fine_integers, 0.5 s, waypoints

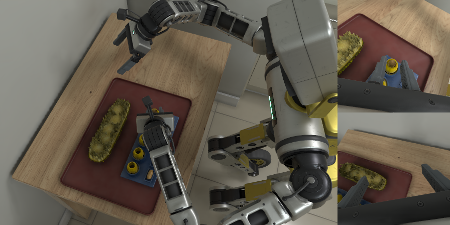R 564 -193 961, 65 16 -74, 23 -97 -1, 110. L 447 -60 845, 8 -76 -64, -99 -10 0, 28. Base. Camera 398 430 1725, 0 -48 -88, -100 -3 2
56441,-19303,96144,-28332,-3240,-10895,11000,44674,-6006,84457,17985,-16234,8383,2816,0,0,0

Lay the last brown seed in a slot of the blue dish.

56408,-19323,96077,-28331,-3241,-10895,11000,44773,-7136,83452,18008,-16288,8358,2816,64,13,0
